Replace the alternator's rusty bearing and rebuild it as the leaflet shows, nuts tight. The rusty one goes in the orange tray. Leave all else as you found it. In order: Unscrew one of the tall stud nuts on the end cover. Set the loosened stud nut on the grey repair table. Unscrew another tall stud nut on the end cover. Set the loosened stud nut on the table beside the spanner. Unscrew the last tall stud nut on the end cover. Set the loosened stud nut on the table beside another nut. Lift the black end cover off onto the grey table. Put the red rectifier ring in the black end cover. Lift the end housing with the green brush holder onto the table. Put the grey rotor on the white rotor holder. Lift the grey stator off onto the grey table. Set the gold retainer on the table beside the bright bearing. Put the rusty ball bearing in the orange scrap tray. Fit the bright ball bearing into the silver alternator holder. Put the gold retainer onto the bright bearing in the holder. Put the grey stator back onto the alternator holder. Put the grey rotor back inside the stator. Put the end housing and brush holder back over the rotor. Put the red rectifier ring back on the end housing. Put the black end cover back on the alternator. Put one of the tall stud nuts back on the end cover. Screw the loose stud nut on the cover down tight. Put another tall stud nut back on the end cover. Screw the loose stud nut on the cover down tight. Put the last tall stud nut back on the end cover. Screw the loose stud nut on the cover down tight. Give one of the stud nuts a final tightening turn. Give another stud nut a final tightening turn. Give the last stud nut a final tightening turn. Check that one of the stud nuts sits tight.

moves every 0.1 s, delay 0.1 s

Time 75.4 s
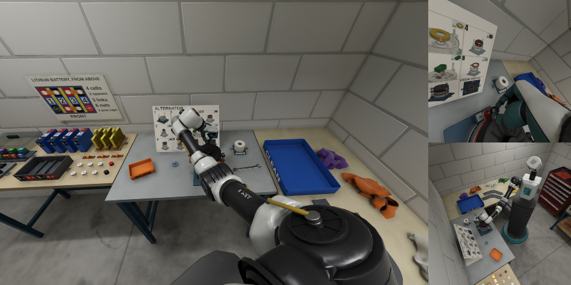C543 R491641409500600500575500566003t515533625i516558627m506544574r490540566l479539559e502607318 E463541

R500499498500483500500t501516495i502486494m500500497r500500497
R500498499500468500500t501515495m500500497l501500497
R500498499500453500500t501515495i502485494m500500497r500500497
R500498499500444500500i503485494m500500497r500500497l501501498
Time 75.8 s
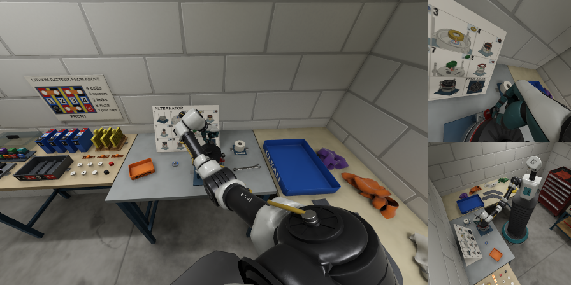C543 R491642409501600500550500586001t515535624i516557626m506544571r490540563l479539557e510615314 E463541

R500498499500440500500m500500497l500500498
R499498499500440500500m500500497r500500497l500500498
R499498499500441501500
R499498499499443501500m500500497r500501497l500501498
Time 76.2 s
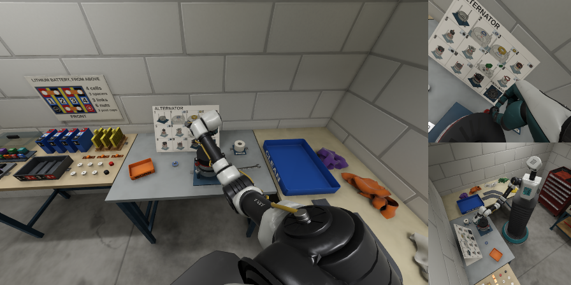C543 R491642409502600500471501596001t515535624i517557626m507544567r491540560l479540554e527617316 E463541

R499498499499445501500
R499498498499448501500m500500497l500501498
R499498499500451501500r499501499
R499497498500466501500t501509497i501491497r500501499
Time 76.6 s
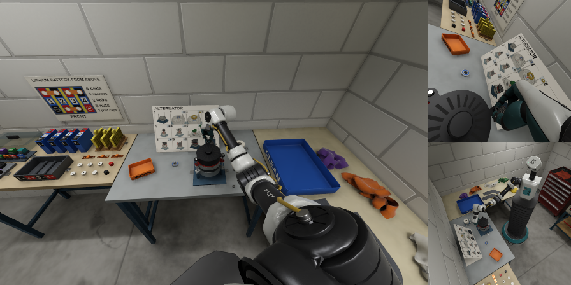C543 R490642409501600500413501550001t515535624i517557626m507544564r491541557l479541552e531607325 E463541

R500497498500499501500t500502500i500499500m500500501r500500501l500500501
R500498498500529500500t500499500i500502500r500499501
R501498498500546500500t500497500i500504500
R500498498500552500500
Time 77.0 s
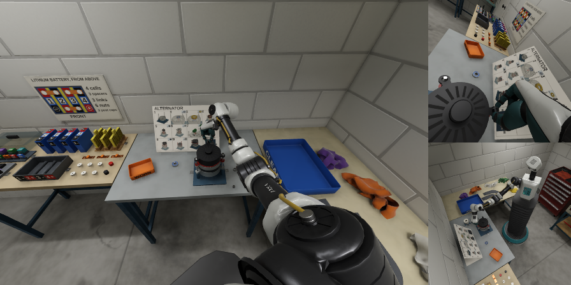C543 R491641409501600500417501555004t514533625i517559626m507544565r490541558l478541553e532611321 E463541

R500498499501555500500
R500499499501559500500
R500498498501560499500i499502500m500500502r500500501l500499501
R500498498500561499500r500500502l501499504
